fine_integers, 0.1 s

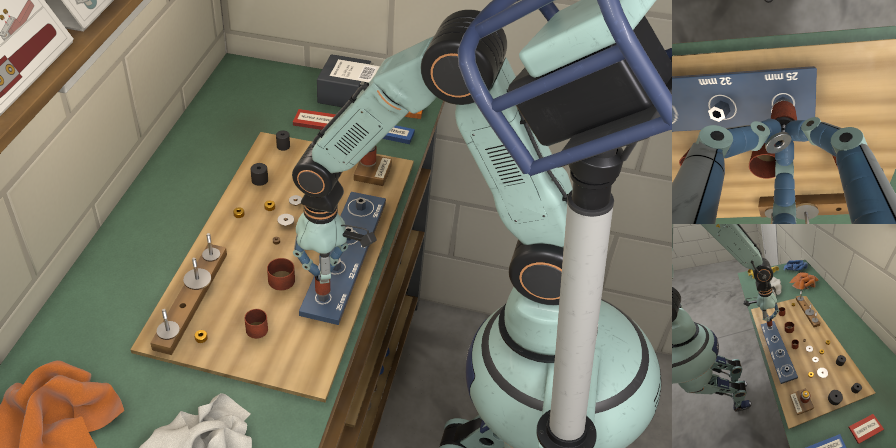R 374 -34 105, -1 0 -100, 57 82 0, 6, tips 0 -12 144, 8 5 143, -9 6 143. Base. Camera 47 1005 1268, 20 -69 -69, -96 -28 0
37444,-3359,10499,-9356,-29925,44,557,0,-1202,14442,820,528,14335,-881,586,14306,0,0,0

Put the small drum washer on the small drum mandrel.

37426,-3365,10261,-9357,-29933,44,1914,0,-1851,14691,1630,922,14693,-1550,886,14663,-1,-1,-1
